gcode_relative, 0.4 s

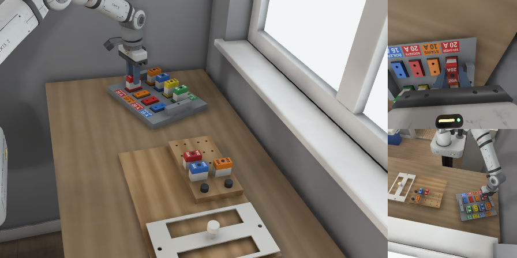R 583 457 64, 2 1 -100, -35 94 0, 28. Camera 309 -837 776, 31 76 -57, 94 -32 7

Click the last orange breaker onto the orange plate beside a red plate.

G91 G1 X0.0 Y0.0 Z0.0 A0.0 B0.0 C0.0 S35.2
